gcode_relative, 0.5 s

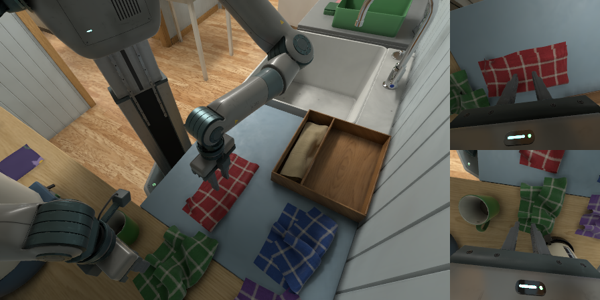R 571 -246 108, -1 0 -100, 92 38 -1, 31. L 477 40 45, 0 0 -100, -31 95 1, 39. Base. Camera 802 -78 669, -54 25 -81, 55 83 -11

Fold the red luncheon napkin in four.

T1 G91 G1 X0.2 Y-1.0 Z0.0
T2 G91 G1 X0.1 Y-1.8 Z-24.2 A0.0 B0.1 C1.1 S38.7
